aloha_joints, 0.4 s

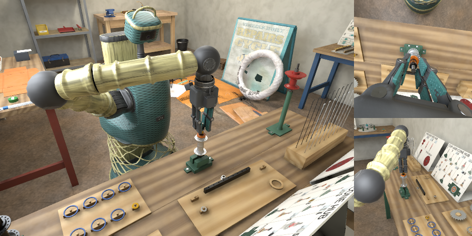R joints 135 42 72 102 -56 -97 -104, 657 -165 193, 1 0 -100, 33 94 1, 23. Torso joints 274. Base. Camera 1081 -671 622, -63 57 -52, 67 74 0
[2.357, 0.733, 1.261, 1.772, -0.974, -1.687, -1.817, 0.21, 0.274, 0.000, 0.000, 0.000]

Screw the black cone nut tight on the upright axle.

[2.302, 0.743, 1.336, 1.770, -1.004, -1.728, -2.244, 0.06, 0.274, 0.000, 0.000, 0.000]
